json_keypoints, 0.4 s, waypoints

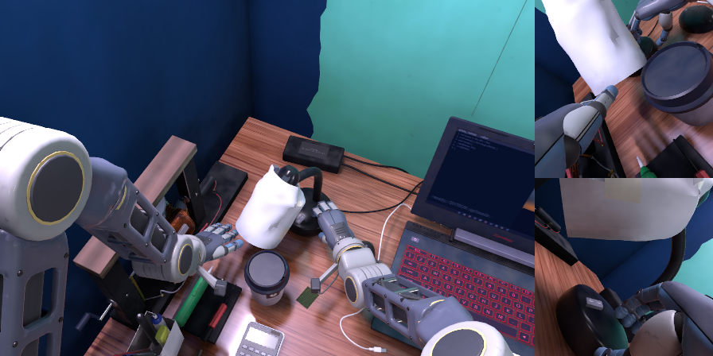R 827 4 46, 41 40 -82, 59 57 57, 36, tips 12 15 104, 18 63 105, 3 64 106, -10 64 102. L 618 141 101, -10 -8 -99, -99 -9 11, 24, tips 46 -87 63, 22 -119 84, 3 -129 86, -15 -122 82. Camera 311 -130 952, 52 26 -81, 44 -90 -1
{"right": {"points": [777.5, -43.1, 144.8, 810.6, -11.4, 30.4, 843.8, 20.4, 62.6], "thumb": [12.3, 15.0, 104.1], "index": [17.6, 63.4, 104.9], "middle": [3.4, 64.0, 105.6], "ring": [-10.5, 64.4, 102.4]}, "left": {"points": [629.5, 150.2, 220.5, 595.8, 139.1, 103.7, 639.5, 143.0, 99.1], "thumb": [46.4, -87.0, 62.8], "index": [22.3, -118.8, 83.7], "middle": [3.2, -128.6, 86.0], "ring": [-15.1, -121.6, 81.8]}}

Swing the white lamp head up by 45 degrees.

{"right": {"points": [781.1, -37.8, 126.8, 816.2, -4.5, 14.1, 845.8, 23.8, 42.9], "thumb": [12.3, 20.0, 104.1], "index": [17.6, 59.5, 104.9], "middle": [3.4, 58.0, 104.6], "ring": [-10.5, 59.4, 102.4]}, "left": {"points": [641.4, 150.8, 207.7, 607.8, 139.8, 90.9, 651.5, 143.7, 86.3], "thumb": [46.7, -86.9, 62.8], "index": [22.3, -118.9, 82.6], "middle": [3.2, -128.0, 86.2], "ring": [-15.2, -121.7, 81.7]}}
